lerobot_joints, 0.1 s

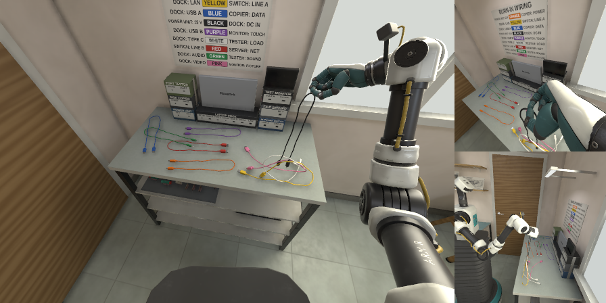R joints 53 29 95 67 -99 34, 573 -243 1223, -6 68 -73, 99 10 1, 0, tips 17 39 107, 19 51 109, 7 45 63, -10 43 56, -22 42 51. Torso joints 396. Base. Head 1 46. Camera 79 -3 1499, 68 2 -73, 2 -100 0
{"j1.pos": 53.1, "j2.pos": 29.4, "j3.pos": 95.4, "j4.pos": 67.5, "j5.pos": -99.1, "j6.pos": 34.5, "grip.pos": 0, "thumb_x.pos": 17.4, "thumb_y.pos": 39.3, "thumb_z.pos": 107.0, "index_x.pos": 19.1, "index_y.pos": 51.2, "index_z.pos": 108.8, "middle_x.pos": 6.6, "middle_y.pos": 44.9, "middle_z.pos": 62.8, "ring_x.pos": -10.1, "ring_y.pos": 43.4, "ring_z.pos": 55.6, "little_x.pos": -22.0, "little_y.pos": 42.1, "little_z.pos": 50.8, "t1.pos": 396.2, "forward.pos": 0.0, "left.pos": 0.0, "turn_left.pos": 0.0, "pan.pos": 1.3, "tilt.pos": 46.1}

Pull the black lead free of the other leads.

{"j1.pos": 47.4, "j2.pos": 30.6, "j3.pos": 104.3, "j4.pos": 62.0, "j5.pos": -93.3, "j6.pos": 47.7, "grip.pos": 0, "thumb_x.pos": 20.5, "thumb_y.pos": 60.9, "thumb_z.pos": 91.7, "index_x.pos": 24.1, "index_y.pos": 31.2, "index_z.pos": 92.2, "middle_x.pos": 6.6, "middle_y.pos": 44.1, "middle_z.pos": 63.4, "ring_x.pos": -10.1, "ring_y.pos": 43.0, "ring_z.pos": 55.6, "little_x.pos": -21.4, "little_y.pos": 41.7, "little_z.pos": 50.9, "t1.pos": 396.2, "forward.pos": 0.0, "left.pos": 0.0, "turn_left.pos": 0.0, "pan.pos": 1.3, "tilt.pos": 46.0}
